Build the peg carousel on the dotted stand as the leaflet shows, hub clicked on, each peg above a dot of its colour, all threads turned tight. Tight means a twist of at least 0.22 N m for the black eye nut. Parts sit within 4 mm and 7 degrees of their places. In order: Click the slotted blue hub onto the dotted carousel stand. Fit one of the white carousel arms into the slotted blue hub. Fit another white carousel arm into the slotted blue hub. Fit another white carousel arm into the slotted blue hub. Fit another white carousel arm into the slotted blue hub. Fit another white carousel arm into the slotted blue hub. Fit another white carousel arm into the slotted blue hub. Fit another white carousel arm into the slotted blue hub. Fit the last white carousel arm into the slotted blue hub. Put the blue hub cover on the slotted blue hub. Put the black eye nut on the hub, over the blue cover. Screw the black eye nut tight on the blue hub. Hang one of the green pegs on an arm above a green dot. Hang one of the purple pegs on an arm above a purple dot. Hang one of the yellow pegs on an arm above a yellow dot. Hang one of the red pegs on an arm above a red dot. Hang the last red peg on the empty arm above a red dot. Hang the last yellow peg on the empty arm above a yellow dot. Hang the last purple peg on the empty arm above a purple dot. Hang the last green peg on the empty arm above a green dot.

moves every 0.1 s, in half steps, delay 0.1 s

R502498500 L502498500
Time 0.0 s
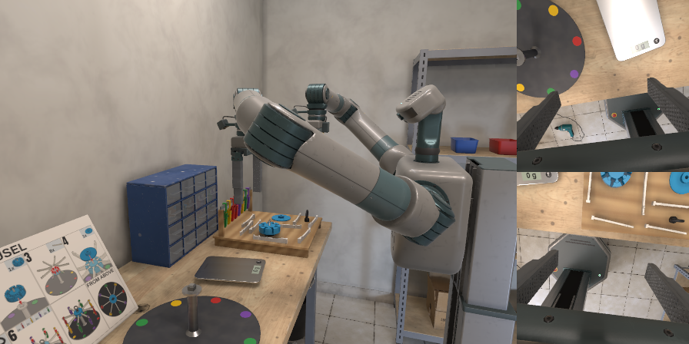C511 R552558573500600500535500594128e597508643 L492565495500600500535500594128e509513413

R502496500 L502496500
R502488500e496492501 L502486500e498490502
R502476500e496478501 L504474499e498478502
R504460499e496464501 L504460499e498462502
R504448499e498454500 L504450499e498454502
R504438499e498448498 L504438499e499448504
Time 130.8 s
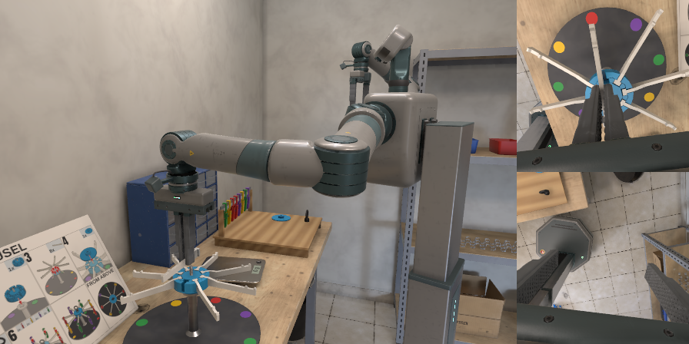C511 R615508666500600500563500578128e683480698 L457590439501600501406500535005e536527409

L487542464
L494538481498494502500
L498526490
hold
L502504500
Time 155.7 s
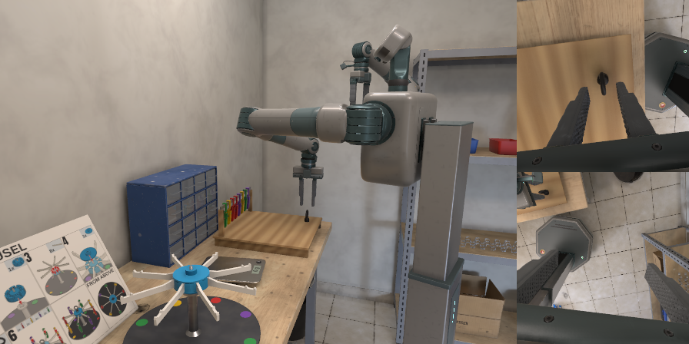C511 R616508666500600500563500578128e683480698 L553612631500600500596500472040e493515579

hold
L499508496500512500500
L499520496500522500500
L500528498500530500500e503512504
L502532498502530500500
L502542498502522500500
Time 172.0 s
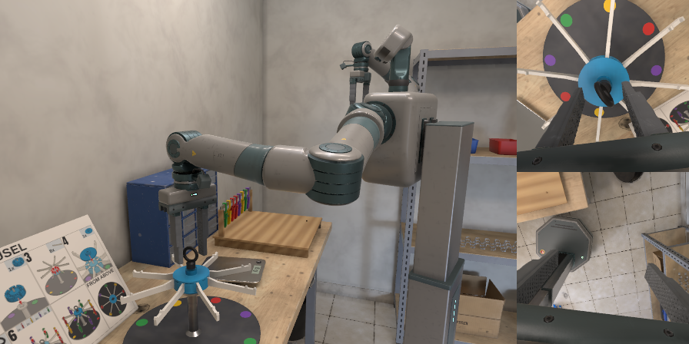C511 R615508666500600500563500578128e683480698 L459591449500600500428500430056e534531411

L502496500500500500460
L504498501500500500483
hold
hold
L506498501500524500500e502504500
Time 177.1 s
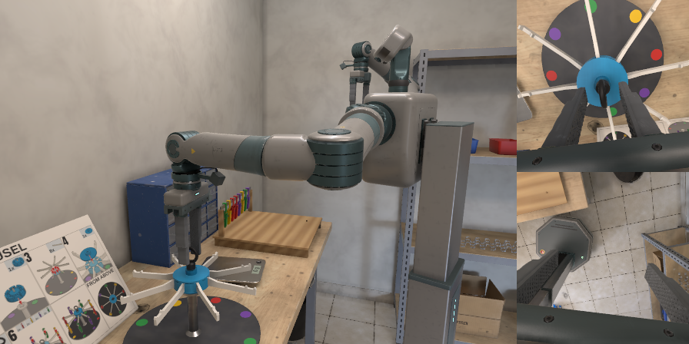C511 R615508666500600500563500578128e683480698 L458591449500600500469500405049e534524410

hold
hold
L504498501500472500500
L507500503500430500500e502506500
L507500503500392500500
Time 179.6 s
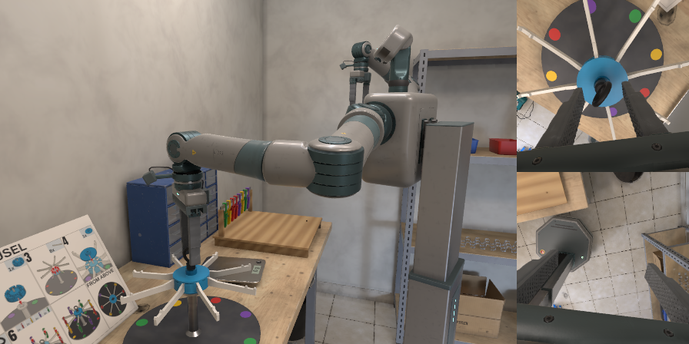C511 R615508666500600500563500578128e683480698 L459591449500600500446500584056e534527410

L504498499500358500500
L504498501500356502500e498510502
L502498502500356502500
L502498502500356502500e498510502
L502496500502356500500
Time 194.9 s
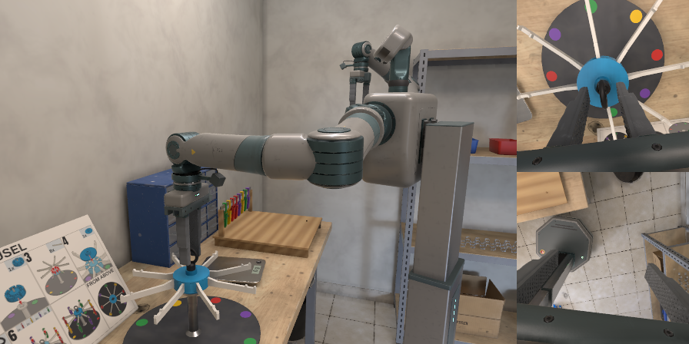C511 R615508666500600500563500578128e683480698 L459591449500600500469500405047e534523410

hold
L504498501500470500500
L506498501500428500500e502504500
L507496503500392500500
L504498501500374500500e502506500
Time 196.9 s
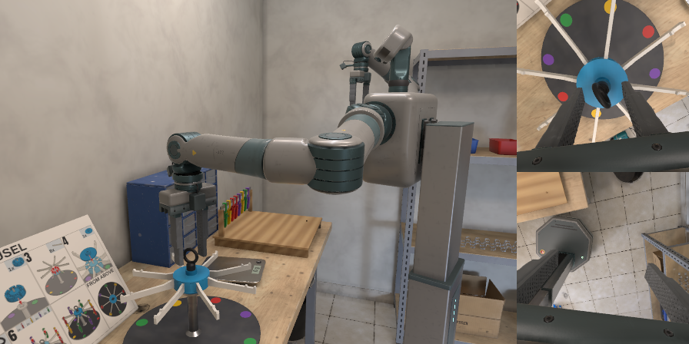C511 R615508666500600500563500578128e683480698 L459591449500600500569500572056e534525410

hold
L504498499500500500460
L504498499500500500460
L504498499500500500460
L504498501500500500477
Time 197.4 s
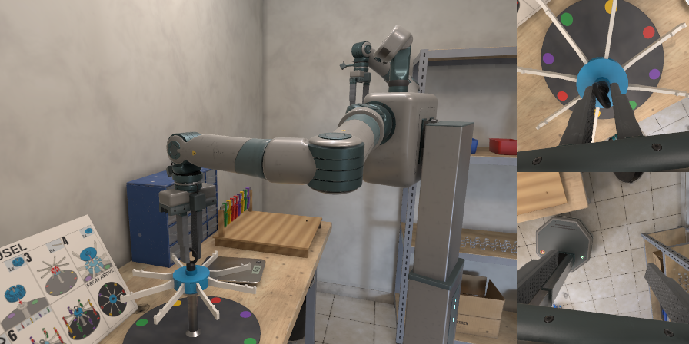C511 R615508666500600500563500578128e683480698 L459591449500600500568500573016e534525410

L504498501
hold
L507498503500512500500
L507498503500544500500
L507498503500578500500e498496500
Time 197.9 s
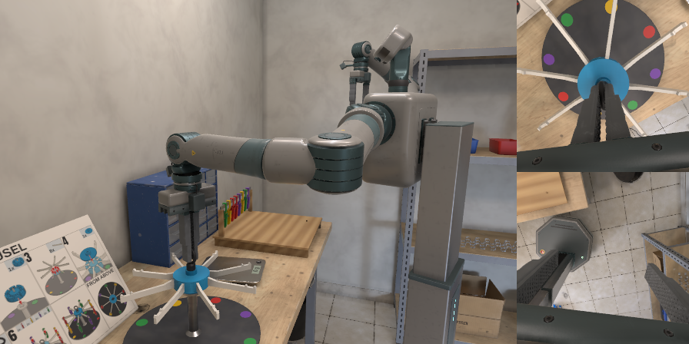C511 R615508666500600500563500578128e683480698 L458591449500600500571500571007e534525410

L507498503500600500500
L506498501500610500500e500500500
L506498501500612500500
L504498501500612500500
L504498501500612500500e500500500
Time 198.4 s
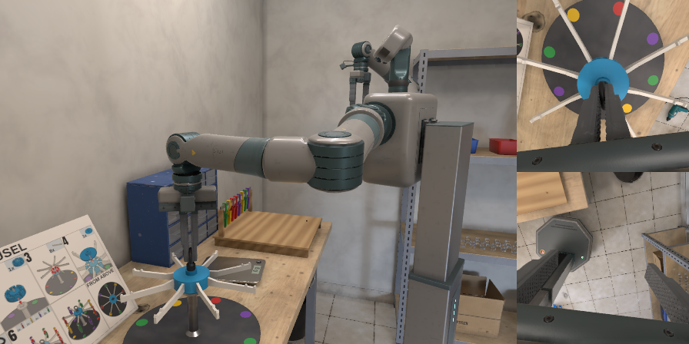C511 R615508666500600500563500578128e683480698 L459591449500600500600500508007e534525410

L504498501500608500500
L504498501500594500500
L504498501500578500500
L504498501500568500500
L504498501500564500500e500502500
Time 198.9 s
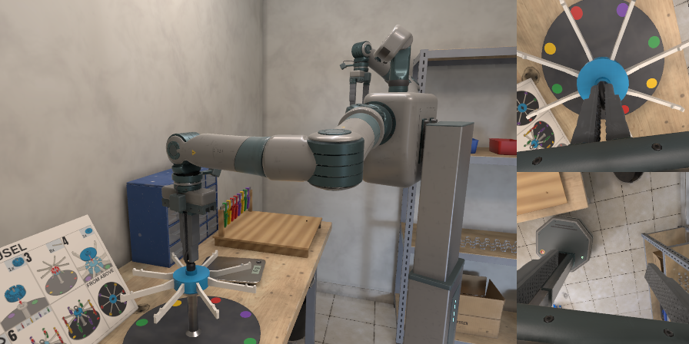C511 R615508666500600500563500578128e683480698 L459591449500600500582500443007e534524410

L502498502500562500500
L502498502500562500500
L502498502500562500500
L502498502500558500500
L502498502500548500500
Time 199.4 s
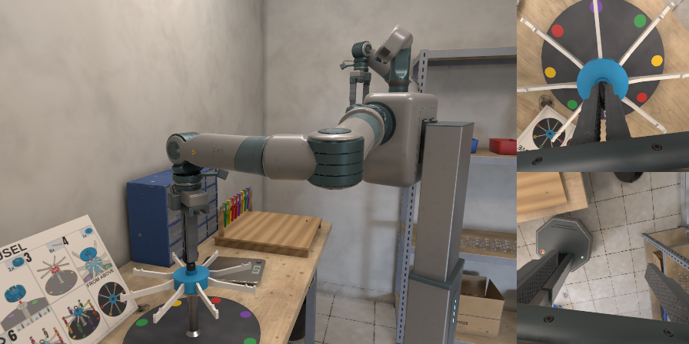C511 R615508666500600500563500578128e683480698 L459591449500600500550500413007e534523410

L502498502500536500500e500502500
L502498500500498500500
hold
hold
hold
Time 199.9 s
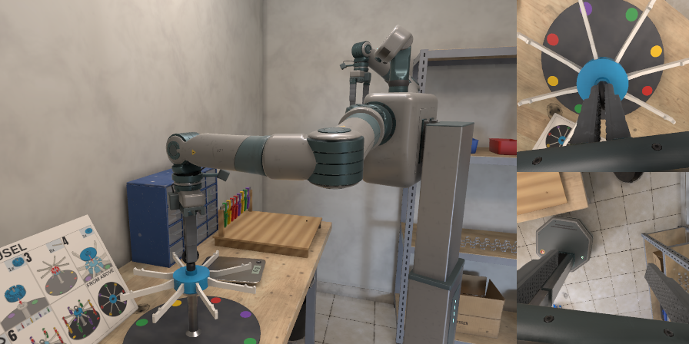C511 R615508666500600500563500578128e683480698 L459591449500600500539500408007e534523410

L502498502
hold
hold
hold
L502498502500496500500
hold
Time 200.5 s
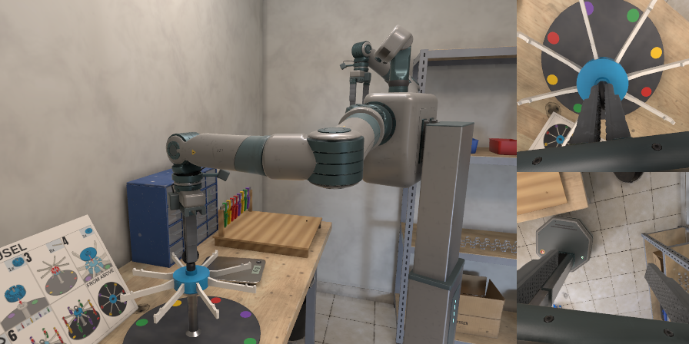C511 R615508666500600500563500578128e683480698 L459591449500600500541500409007e534523410

hold
hold
L502498502500498500529
hold
hold
hold
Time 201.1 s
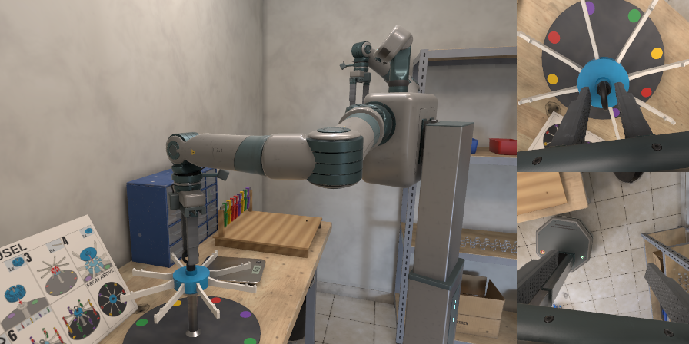C511 R615508666500600500563500578128e683480698 L459591449500600500542500409036e534523410

hold
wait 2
L502476500
L502454502
L504434511500498500500
L507428527500496500500
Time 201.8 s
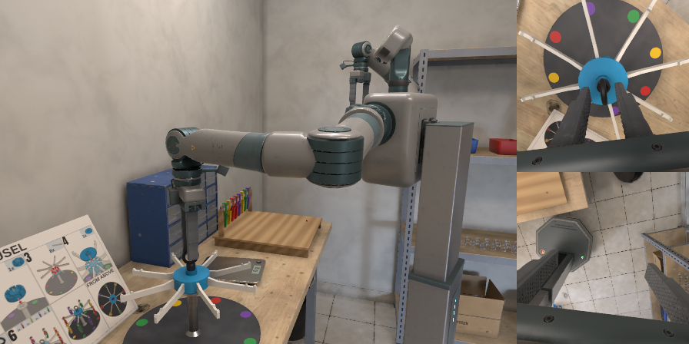C511 R615508666500600500563500578128e683480698 L459587449500600500542500409036e534523410

L511442555500494500500
L512462583500490500500e464494515
L514484611500488500500e448494524
L515494630500484500500e437492531
L517502639500484500500
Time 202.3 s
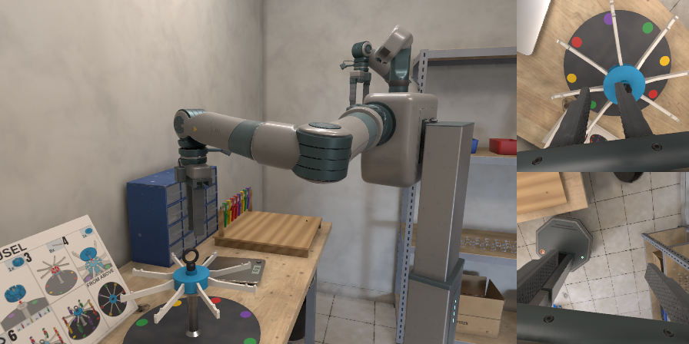C511 R615508666500600500563500578128e683480698 L460579461500600500547500412036e529521412

L520504643502484500500
L520506643502484500500
L520504643502482500500
L520506643502482500500
L520506643502482500500
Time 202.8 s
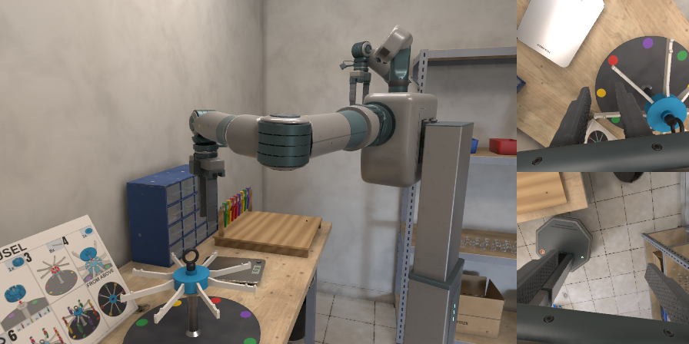C511 R615508666500600500563500578128e683480698 L463580490500600499557500418036e512517421

L518506643502484500500
L520504643502484500500
L518504643502484500500e408478605
L520504643502484500500e412476613
L518504643502484500500e416474622
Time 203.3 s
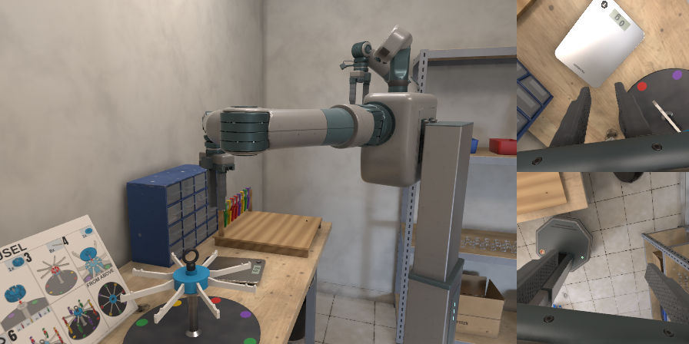C511 R615508666500600500563500578128e683480698 L466581523500600500568500426036e493513440

L517504641500482500500
L517504641500482500500
L517506641502482500500
L518506643502484500500
L519506641502484502500
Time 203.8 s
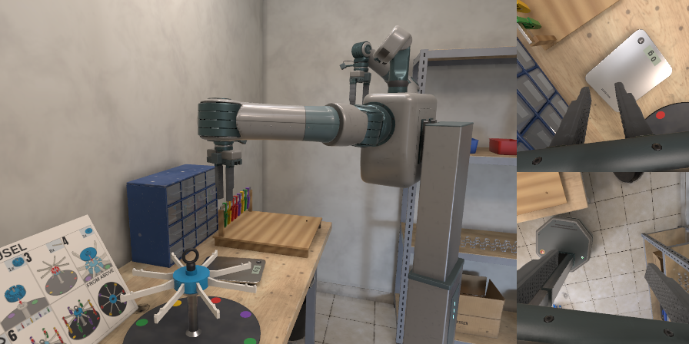C511 R615508666500600500563500578128e683480698 L470583553500600499576499436036e476509466

L519504641502484502500e461494646
L519506641502484502500e471494642
L518506643502484500500e478496649
L517506641502482500500e486502649
L515504642502482502500e494502648
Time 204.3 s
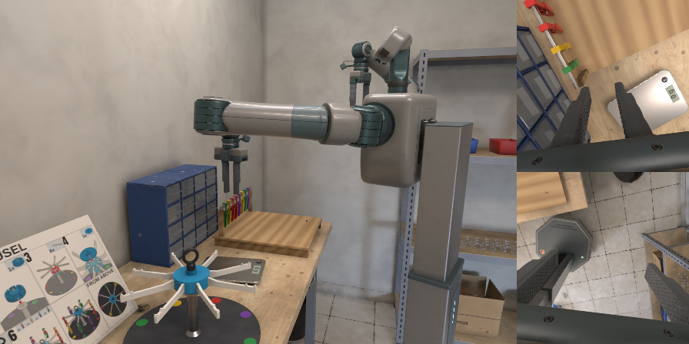C511 R615508666500600500563500578128e683481698 L473584583500600500584499445036e468508496

L517506639502482502500e503502642
L517506639502484502500
L517504639502484502500
L515502642502484502500
L517506641502482502500
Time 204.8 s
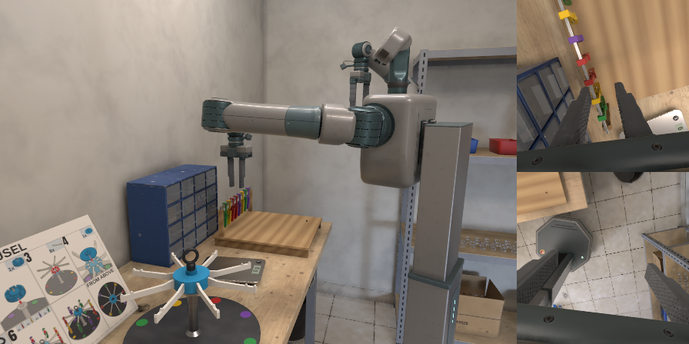C511 R615508666500600500563500578128e683481698 L476586613500600500590500456036e469508526

L517506639500482502500e544510642
L517506637500484502500e552514643
L515510628502486502500e556514630
L511518610502486502500e555522614
Re496502501 L507526580e545524585
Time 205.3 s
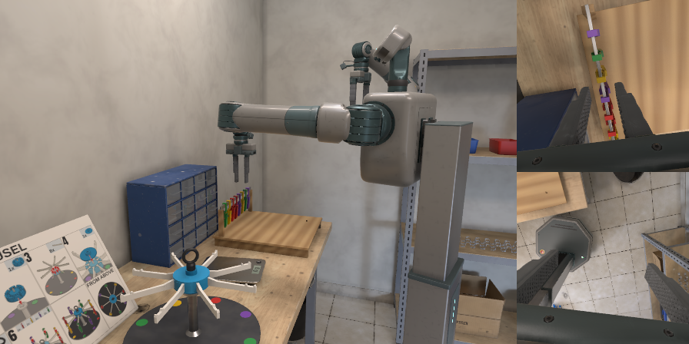C511 R616508667500600500563500578128e683480698 L479588642500600499594499467036e478510555

L503532548502494502500
L500528520
hold
L500502500
hold
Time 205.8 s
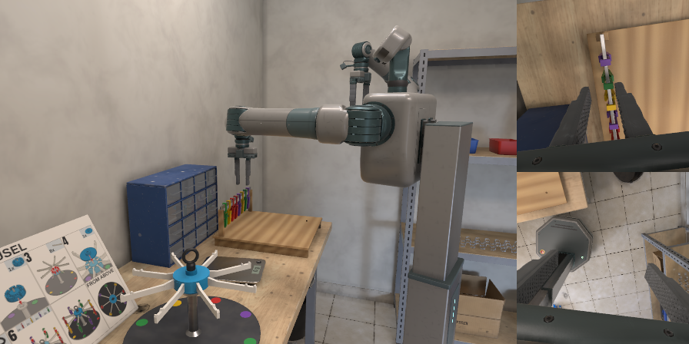C511 R615508666500600500563500578128e683480698 L480593651500600500596500470036e484514566

L502498498
hold
L503512495
L511534492
L514546489
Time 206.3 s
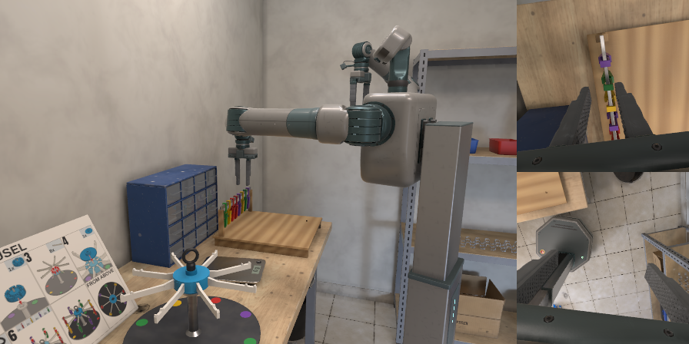C511 R616508666500600500563500578128e683480698 L480594652500600500595500470036e484514566

L510542490
L505526493
hold
hold
hold
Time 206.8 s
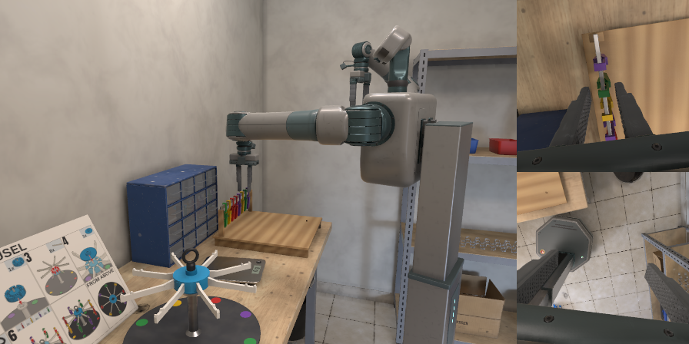C511 R615508666500600500563500578128e683480698 L482601651500600500595500470036e484519566

hold
hold
hold
L499498494
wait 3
L499498496500500500464
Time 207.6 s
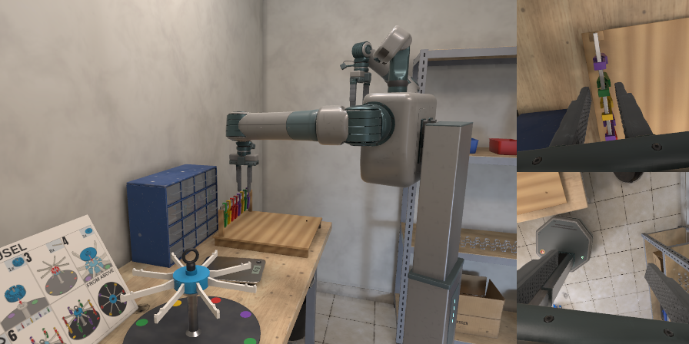C511 R615508666500600500563500578128e683480698 L482601650500600500595500470036e484519565

hold
hold
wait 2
L499490496
L501480496
L509478494
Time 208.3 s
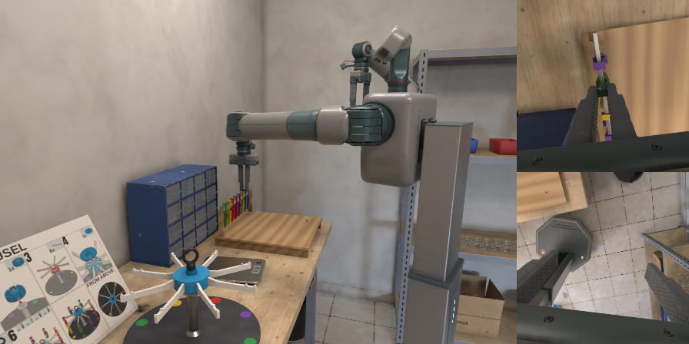C511 R616508666500600500563500578128e683480698 L482600650500600500595500470015e484519566

L518482490
L534484485e497484496
L546478483
L540448484
L526414489
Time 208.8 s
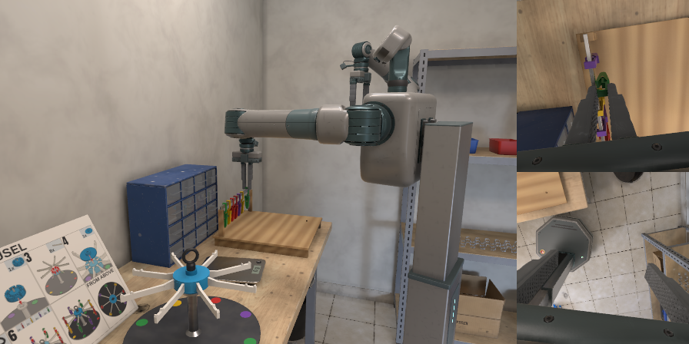C511 R615508666500600500563500578128e683480698 L486597649499600500596501470015e482516564

L510390490
L503386485500498498500
L501408463500494498500e488450472
L498438435500486498500e478456447
L495464393500476500500e460472408
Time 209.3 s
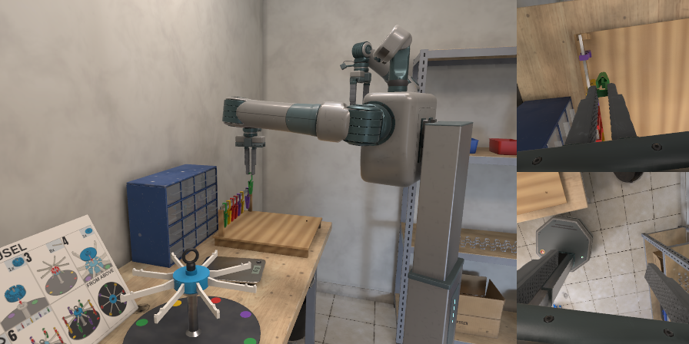C511 R616508666500600500563500578128e683480698 L489578646500600500596500471015e481505560

L494484356500468500500e452480379
L493492330498462498500
L493498318498460498500
L495498316497460496500
L495500316498460498500
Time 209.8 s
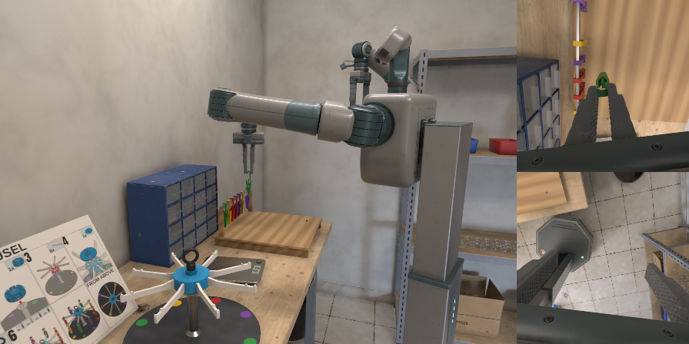C511 R615508666500600500563500578128e683480698 L488573622499600501599501490015e472500534

L495498316498458498500e487500327
L495500316498458498500e499502325
L495498316498458498500e511508325
L495500316498458498500e524512318
L493500316498458498500
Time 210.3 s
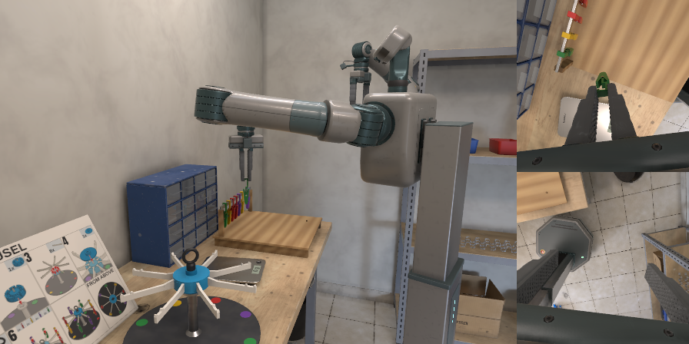C511 R615508666500600499563500578128e683480698 L486573585499600501598501519015e469500497

L493500318498458498500
L495500318498458498500
L495500318498458498500
L495498318498458498500
L495498318498458500500
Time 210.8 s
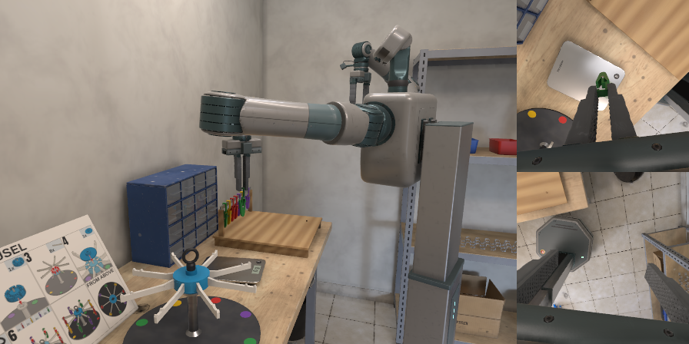C511 R615508666500600500563500578128e683480698 L485573544500600501586500550015e480506458

L497498317498458500500
L499500319498458500500
L505500318498458498500e650556369
L515500318498460498500e660562381
L528500321498458500500
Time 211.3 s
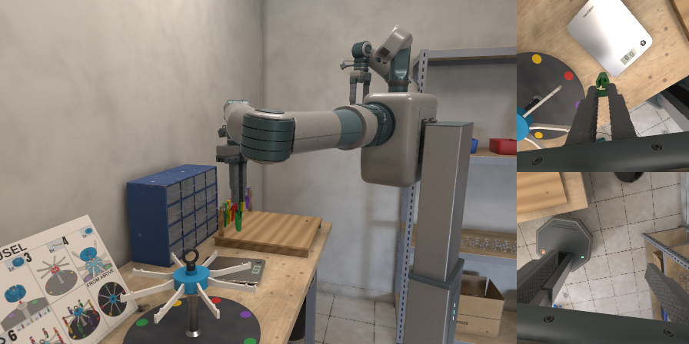C511 R615508666500600500563500578128e683480698 L484573506500600501568499574015e508516425

L541500323498458500500e676536411
L547502324498458500500e686494421
L551500325498458498500e691460432
L547498336496462499500e676442449
L543502353496466501500
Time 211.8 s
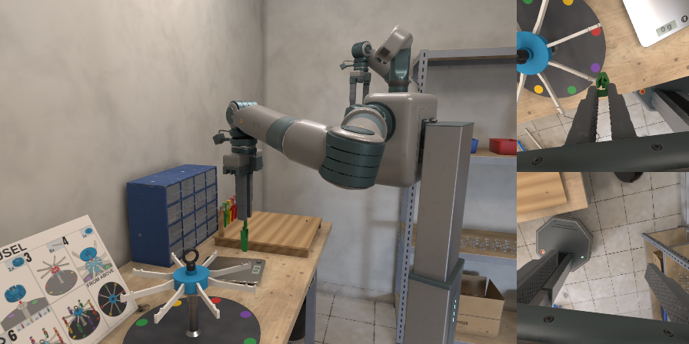C511 R615508666500600500563500578128e683480698 L491574470500600502543498590015e545521406

L531522388496474501500
L522548422498482500500
Re502500500 L510580449e546514497
L501604465e524526499
L499608474
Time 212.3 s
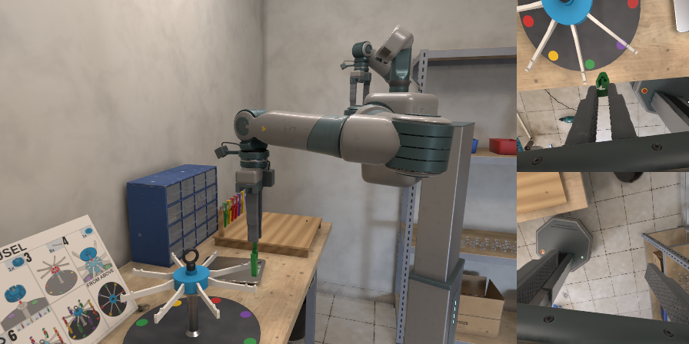C511 R615508666500600500563500578128e683480698 L497580448501600500526500596015e568517402

L498598480
L499574484
L500554490e504514499
L501530494e506514499
hold
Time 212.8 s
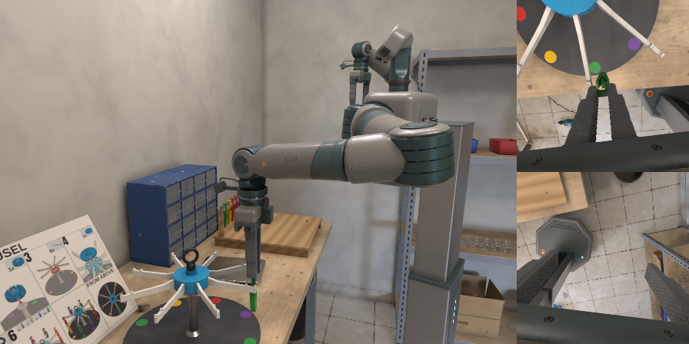C511 R615508666500600500563500578128e683480698 L496599443501600500526500597015e569520402

hold
L502500500
hold
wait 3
L505498503
hold
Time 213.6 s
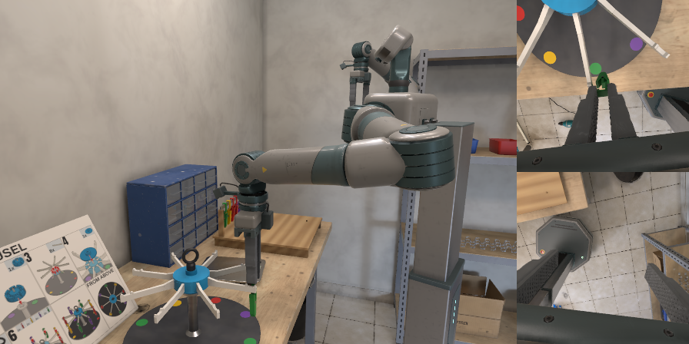C511 R615508666500600500563500578128e683480698 L496601443500600500526500597015e569522402

hold
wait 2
L502500498
L501500496
L500500492
L500498490
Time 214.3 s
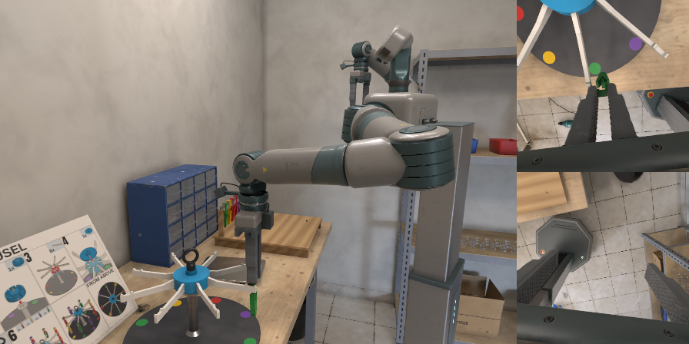C511 R615508666500600500563500578128e683480698 L496602443500600500526500597015e569522402

L500498488
L500498488
L498500488
L498500488
L498500488
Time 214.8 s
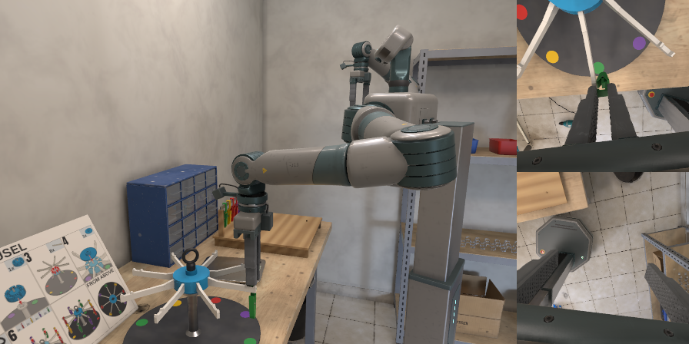C511 R615508666500600500563500578128e683480698 L496602441500600500526500597015e570521402

L500500488
L500500488
L500502492
L501506496
L502508500
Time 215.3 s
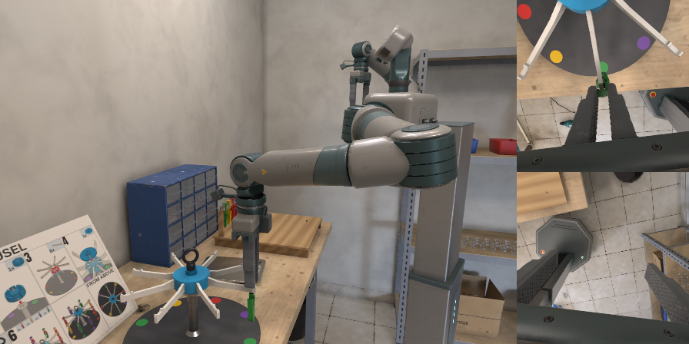C511 R615508666500600500563500578128e683480698 L495602439500600500526500597015e570521402

L502510500
L502508500
L502508500
hold
hold
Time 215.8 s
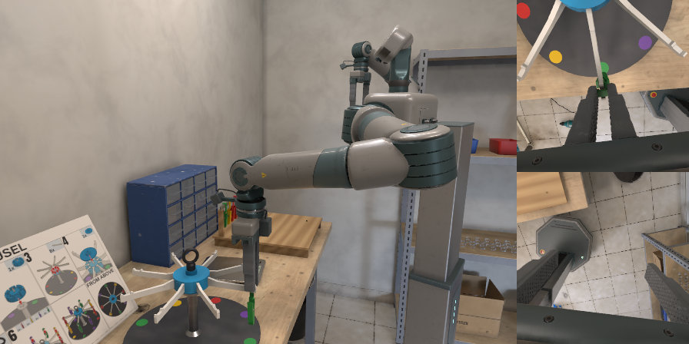C511 R615508666500600500563500578128e683480698 L495604439500600500526500597015e570521402

hold
L502498500500498500521
hold
hold
hold
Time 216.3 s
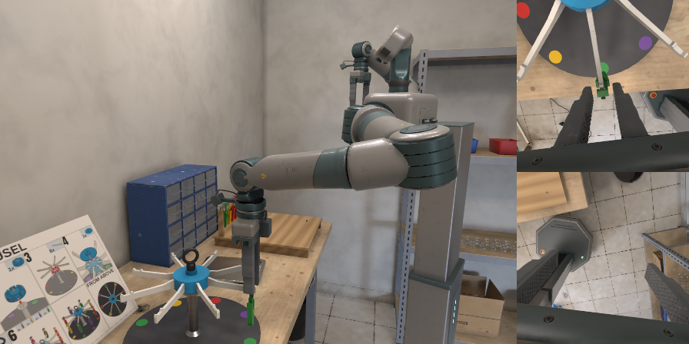C511 R615508666500600500563500578128e683480698 L495604439500600500525500597036e570521402

hold
L503484504500502502500e502504502
L502464508e500498502
L497452527500506502500e492492500
L493452548500510500500e468494502
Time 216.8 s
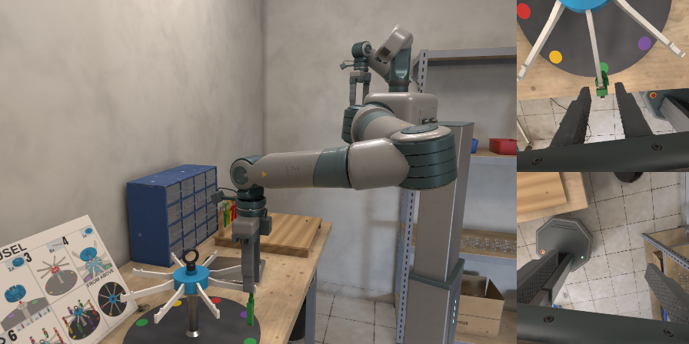C511 R615508666500600500563500578128e683480698 L495602439500600500526500597036e570522402

L487466582500518500500
L481478612500524500500
L477488631500528500500e389494516
L476492639500530500500e372496525
L476492639500530500500e364500535
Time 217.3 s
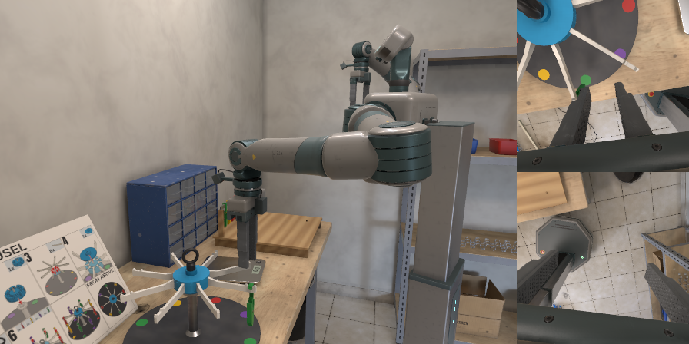C511 R615508666500600500563500578128e683480698 L492596456500600500538501593036e557520403

L477492641502530500500e360498544
L479492641502530500500e356496555
L479492641502530500500
L482494640502530500500
L485494642502530500500
